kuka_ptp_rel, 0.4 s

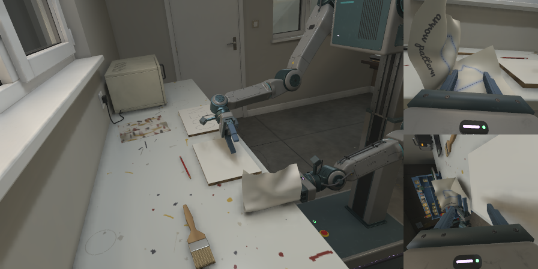R joints 39 -13 49 50 -82 3, 692 89 79, 0 87 -50, 0 -50 -87, 76. L joints 0 9 78 -10 12 17, 649 313 13, 100 -3 -1, -3 -100 -3, 59. Torso joints 915. Camera 949 892 565, -15 -88 -45, -97 22 -11

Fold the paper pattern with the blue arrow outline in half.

R: PTP_REL {A1 -0.03, A2 0.02, A3 0.07, A4 0.03, A5 -0.03, A6 0.01}
L: PTP_REL {A1 0.04, A2 -0.17, A3 0.08, A4 -0.33, A5 -0.08, A6 0.50}
L: GRIP(58.4)
